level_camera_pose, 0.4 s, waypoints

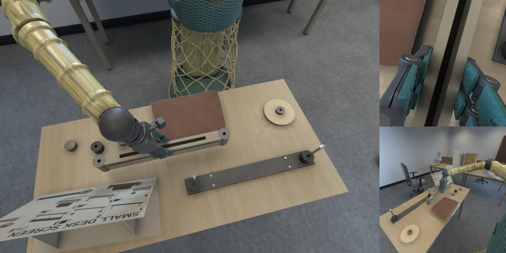R -102 655 256, 38 92 8, 23 0 -97, 36. Base. Camera 1507, -1 89 46, 100 1 0
R475664314538592508523500403036 B500500500

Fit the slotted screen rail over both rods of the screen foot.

R507650308536593509523501403024
